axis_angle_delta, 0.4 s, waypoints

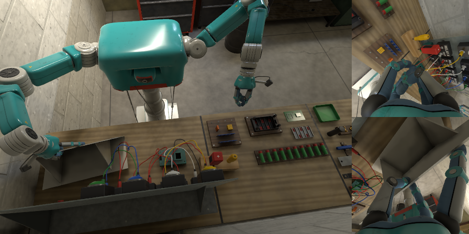R 499 -349 1140, -14 -3 -99, -98 -14 14, 0, tips 0 -9 122, 92 0 112, 0 1 122, -88 0 115. L 387 418 1166, 62 -8 -78, 77 23 59, 0, tips 0 -22 80, 6 0 122, 0 8 99, -6 0 122. Base. Camera 735 82 1860, -41 6 -91, 11 99 1

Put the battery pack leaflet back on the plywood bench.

right position: 0.1 0.0 -0.9; rotation: -0.02 0.15 0.99 0.5; thumb: 0.0 3.0 -2.8; index: -0.7 0.0 0.5; middle: 0.0 -2.0 -1.5; ring: 0.6 0.0 0.4
left position: 0.0 0.0 0.0; thumb: 0.0 -0.1 0.5; index: 0.0 0.0 -0.1; middle: 0.0 0.9 -1.1; ring: 0.0 0.0 0.0
base: 0.0 0.0 0.0
